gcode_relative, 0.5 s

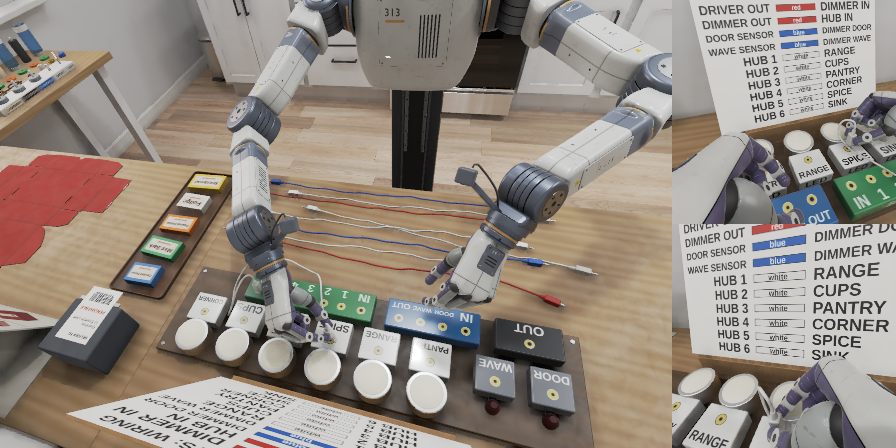R 765 -69 875, 2 70 -71, 100 -1 1, 2, tips 15 34 124, 16 57 125, 7 45 63, -10 43 56, -22 42 51. L 676 103 924, -1 -57 -82, -100 2 0, 13, tips 15 -27 124, 15 -67 125, 7 -43 74, -10 -40 66, -22 -39 59. Base. Camera 1011 91 1485, -61 -25 -75, -25 96 -12

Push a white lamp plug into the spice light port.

T1 G91 G1 X0.3 Y-0.1 Z-5.4 A0.0 B0.0 C0.0 S0.0
T1 M100 (thumb) 0.8 8.2 -2.9
T1 M100 (index) 1.1 -8.5 -3.9
